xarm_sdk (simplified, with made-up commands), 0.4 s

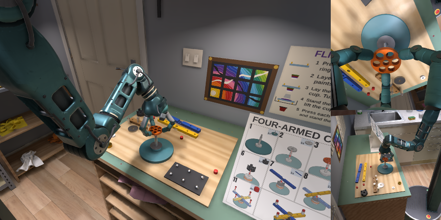R 419 125 119, 0 0 -100, -69 72 0, 50, tips 0 -33 138, 29 17 140, -29 17 139. Base. Camera 115 -361 547, 51 70 -50, 80 -59 -1
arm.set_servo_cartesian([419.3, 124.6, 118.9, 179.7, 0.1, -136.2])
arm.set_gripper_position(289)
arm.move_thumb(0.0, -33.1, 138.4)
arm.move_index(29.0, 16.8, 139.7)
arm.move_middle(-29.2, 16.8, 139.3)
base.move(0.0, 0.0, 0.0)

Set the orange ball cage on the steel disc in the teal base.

arm.set_servo_cartesian([419.1, 124.9, 94.6, 179.8, 0.1, -135.8])
arm.set_gripper_position(206)
arm.move_thumb(0.0, -27.8, 136.2)
arm.move_index(21.3, 11.9, 136.7)
arm.move_middle(-21.8, 13.2, 136.8)
